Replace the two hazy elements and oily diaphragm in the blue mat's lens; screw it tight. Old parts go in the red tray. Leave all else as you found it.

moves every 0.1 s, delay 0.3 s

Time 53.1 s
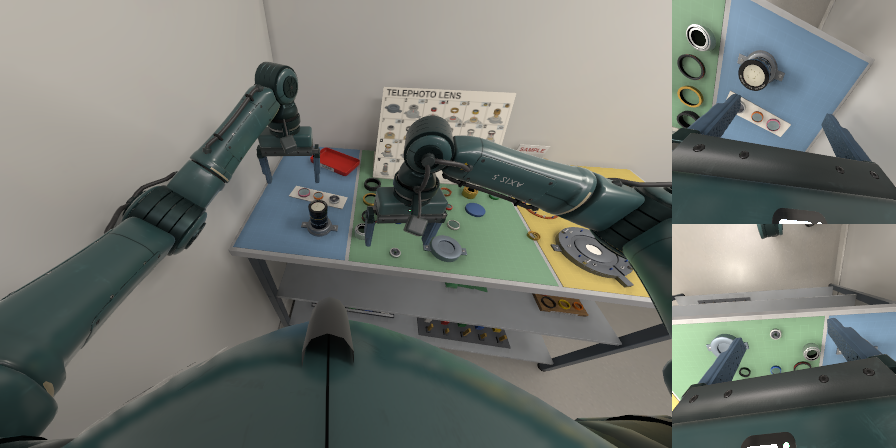C548 R532591324500600500400500498110e602552299 L474587369500600500400500498110e437560310 E499548

hold
B500499502
B499496506
B499491512
B498486518
B498482523
B498478528
B497474534
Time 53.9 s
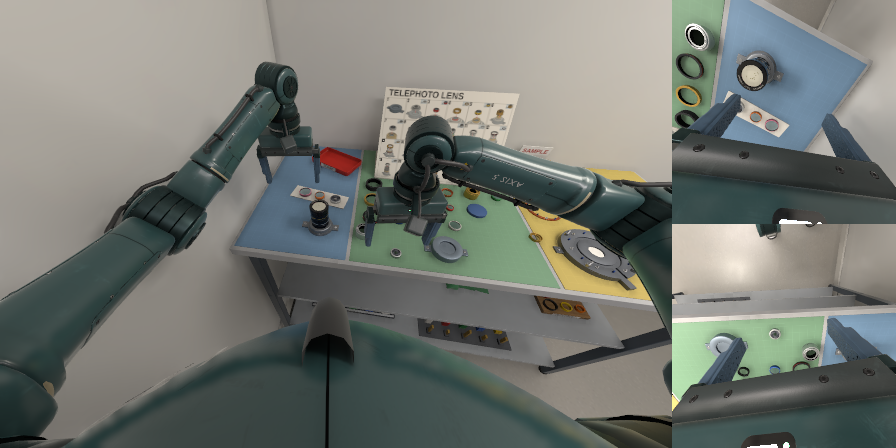C548 R531593324500600500400500496110e601553300 L472588369500600501400500497110e436561309 E499548

B497471538
B497469542
B497467545
B497464547
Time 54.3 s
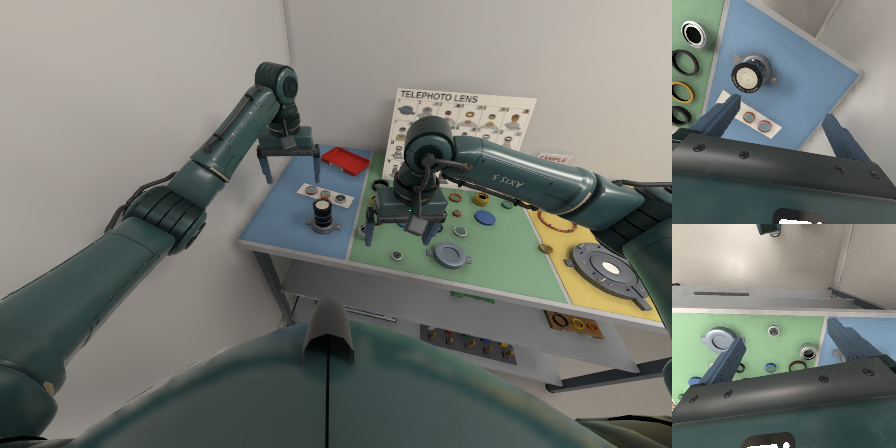C548 R533592321500600500400500497110e604553297 L475588366500600500400500497110e439561306 E499548

B496462549
B496462550
B497462551
B497462551
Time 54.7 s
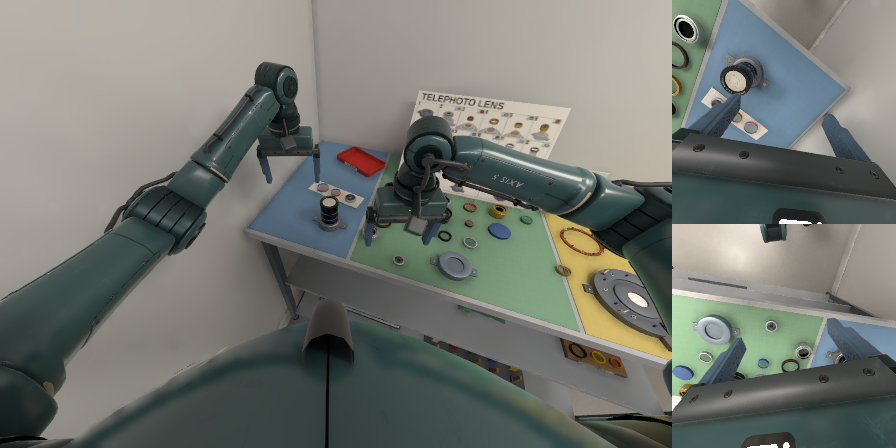C549 R533594322500600500400500496110e603555299 L473589366500600501400500496110e438563306 E499548

B497463549
B496464547
B497466545
B497468542
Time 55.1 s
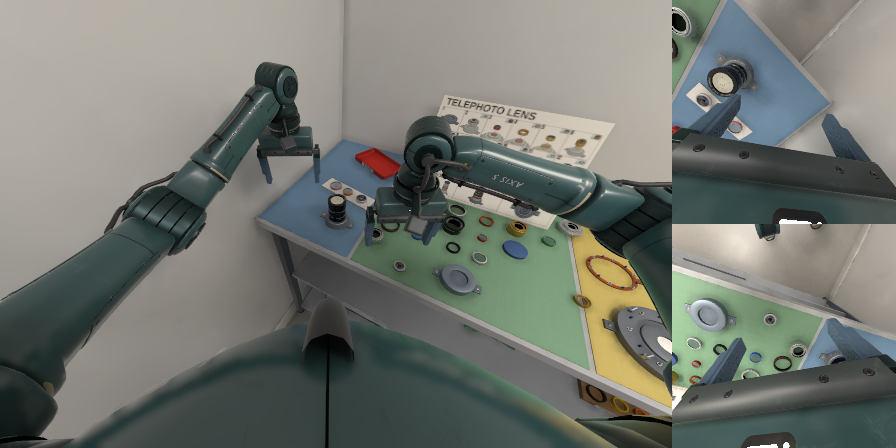C547 R531597323500600500400500493110e602557302 L471592365500600501400500493110e437565304 E499548

B497471538
B497474534
B498478529
B498482524
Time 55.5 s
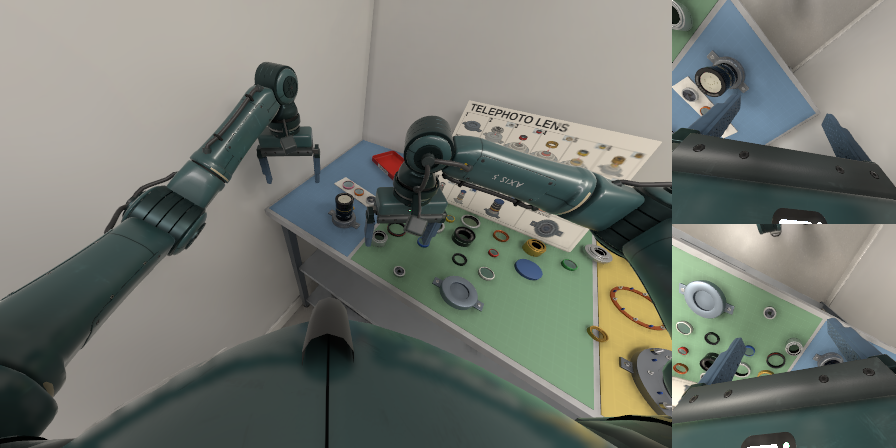C548 R535595327500600500400500496110e605556304 L476591371500600501400500496110e440564311 E499548

B498487519
B499491513
B499495507
hold
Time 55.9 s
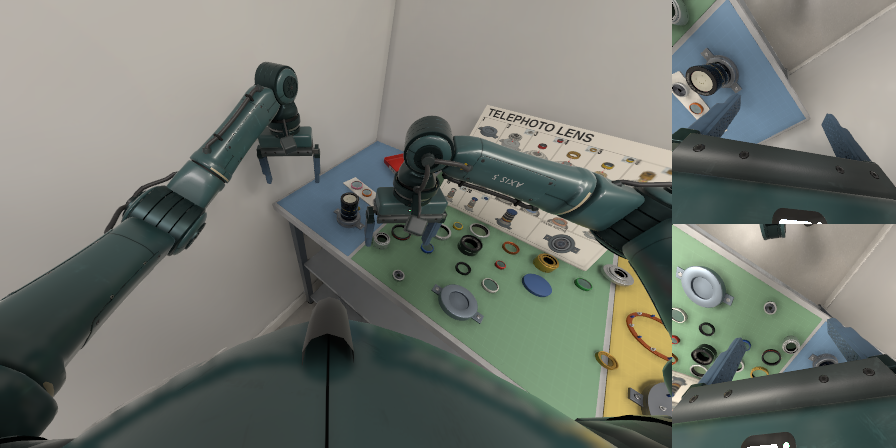C547 R531592319500600500400500496110e601552295 L472587363500600501400500497110e436560303 E499548

hold
hold
hold
hold
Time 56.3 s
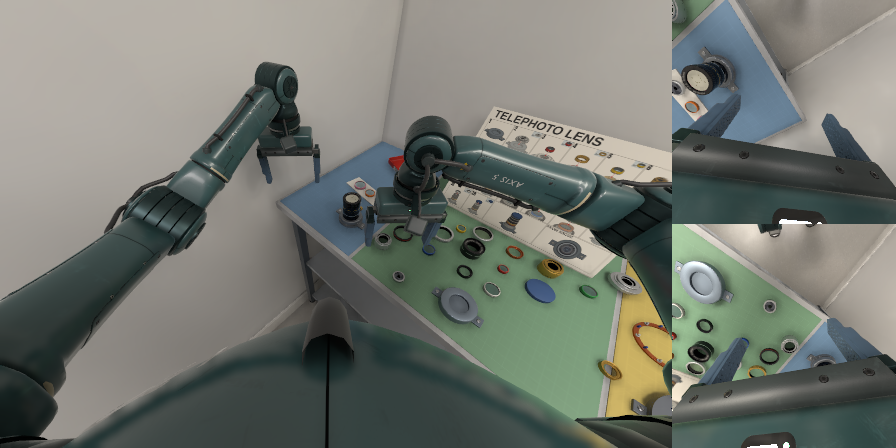C548 R532595323500600500400500497110e602555299 L473590367500600500400500497110e437563307 E499548

R509494496500523500500e510487496 L498500489e487502498
R518489492500546500460e518484490 L495500478e473504495
R525486488500555500460 L492500469e465504493
R529487486500555500460 L492500465e464503491
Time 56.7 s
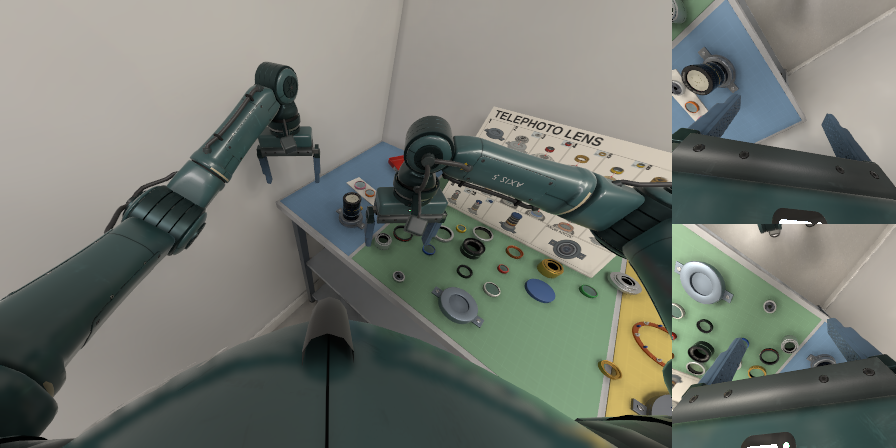C548 R532595323500600500400500500110e602555299 L474590367500600501400500497110e437563308 E499548

R532487486500556500468 L491501462e464502489
R532488486499556500500 L491500461e467501488
R531488486499556500500 L491500462e470500488
R531489486500556499500 L491500463e472496489
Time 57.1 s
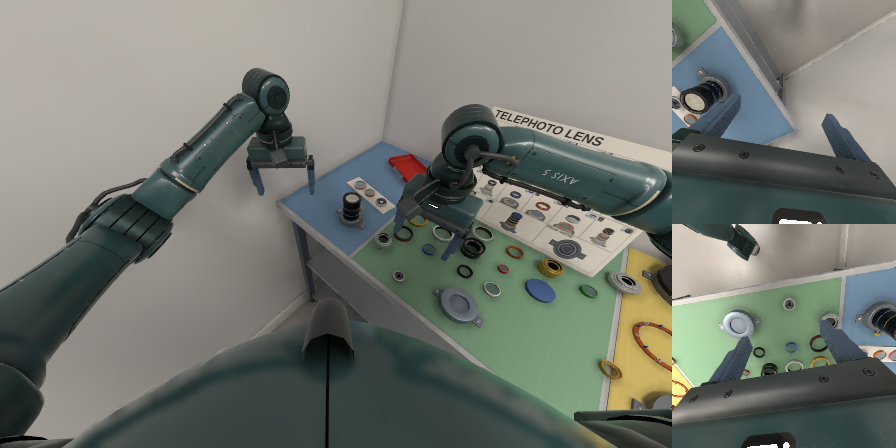C548 R544589318500600501431499572087e612550292 L471590354500600501400500497110e424565305 E499548

R532489485500556499500 L491500463e471491489
R532489485500556500500 L491500462500500501500e471486489
R532490486500556500500 L491500462e472484488
R532491486499556500500 L492500463e472482487
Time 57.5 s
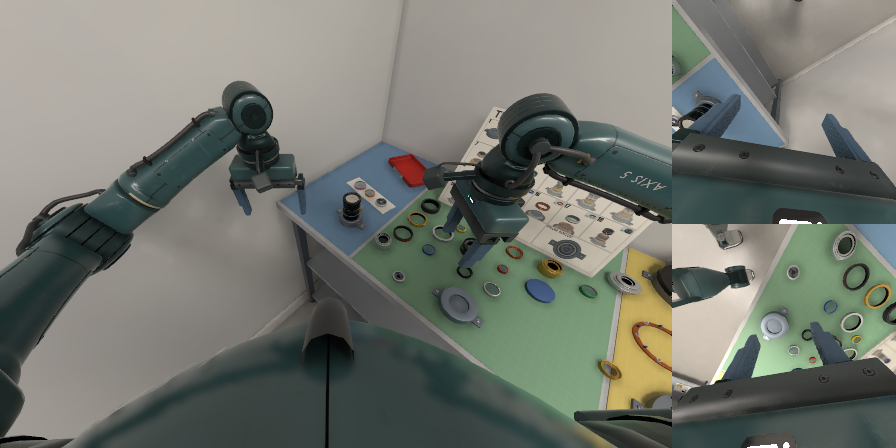C548 R558584312500600500507500600069e622547280 L467590338500600501400500497110e411565300 E499548

R532491485499556499500 L492500463e474480487
R531492486500556499500 L492500463e476479487
R526495488500555499500 L493499469e482483489
R519499491500552500500 L494500478e486485491
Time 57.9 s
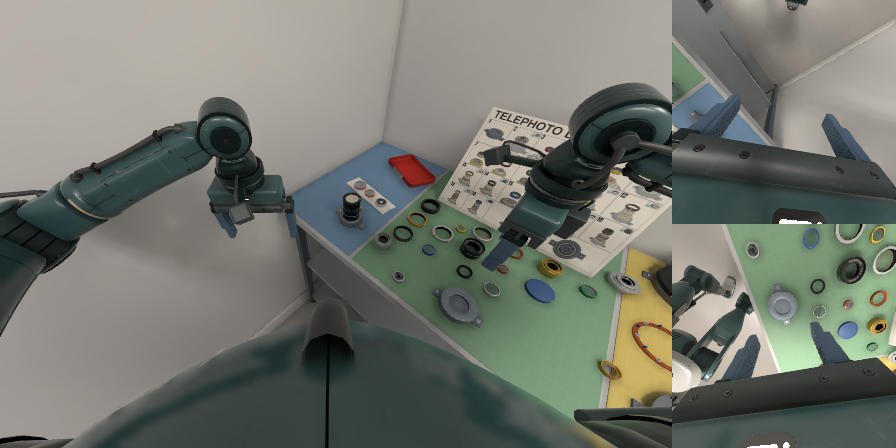C548 R571580305499600500578500562069e631542264 L464590322500600501400500497110e399558295 E499548

R510500496500533500500 L497500489
L499500496
hold
hold
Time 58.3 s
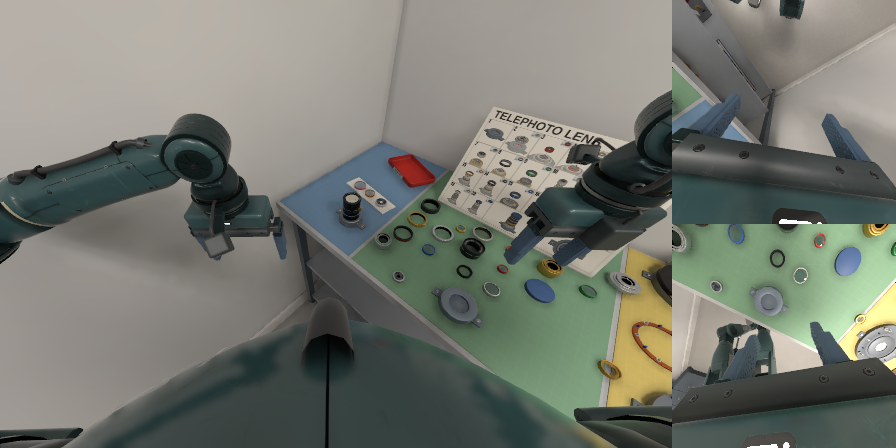C548 R582578301500600500600500490069e634539250 L461590310500600501400500497110e391551290 E499548

hold
R500500500500500500500
B504500507
B510500519
B517500533
